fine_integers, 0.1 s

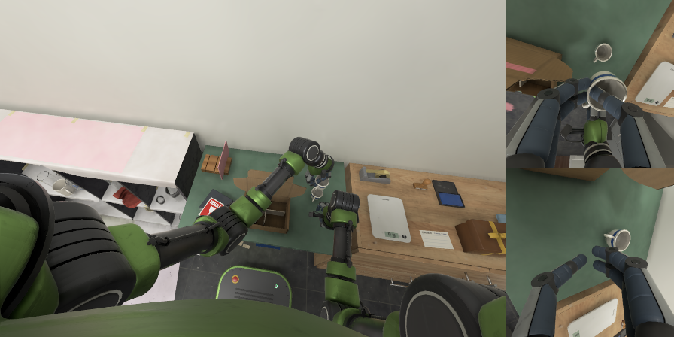R 440 -241 106, 46 7 -88, 88 6 47, 7, tips 0 -13 145, 12 12 146, -12 11 146. L 521 -187 239, -1 -11 -99, 23 -97 11, 0, tips 0 7 144, 12 -6 146, -12 -6 146. Base. Camera 101 8 984, 51 8 -86, 15 -99 0
44048,-24126,10602,18974,20429,5495,720,0,-1267,14502,1152,1186,14627,-1151,1138,14605,52086,-18748,23886,30091,3545,-416,0,0,650,14418,1151,-609,14588,-1151,-624,14563,0,0,0

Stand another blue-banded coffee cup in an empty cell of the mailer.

45616,-27780,10538,14456,23224,5420,746,0,-1289,14509,1152,1198,14623,-1151,1111,14602,45108,-16992,23209,30526,242,-358,0,0,-918,13526,1152,773,13912,-1151,623,14018,-3,-14,-2
